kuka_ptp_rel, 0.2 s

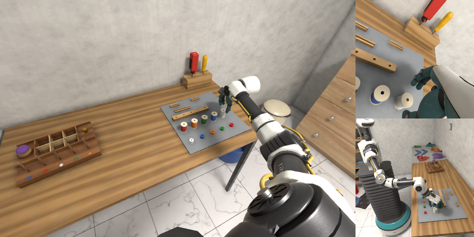R joints 20 55 66 47 -57 7, 466 -670 876, 0 0 -100, 90 -43 0, 51, tips 15 14 124, 24 80 125, 6 80 125, -10 40 66, -21 39 60. Torso joints 348. Base. Head -37 43. Camera 75 -56 1452, 56 -44 -70, -60 -80 2

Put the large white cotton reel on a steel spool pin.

PTP_REL {A1 0.39, A2 -1.44, A3 -1.91, A4 -0.78, A5 1.38, A6 -1.19}
GRIP(41.5)
SET_thumb({thumb_x -0.1, thumb_y 5.2, thumb_z 0.0})
SET_index({index_x -0.7, index_y -5.0, index_z 0.0})
SET_middle({middle_x 0.0, middle_y -5.4, middle_z 0.2})
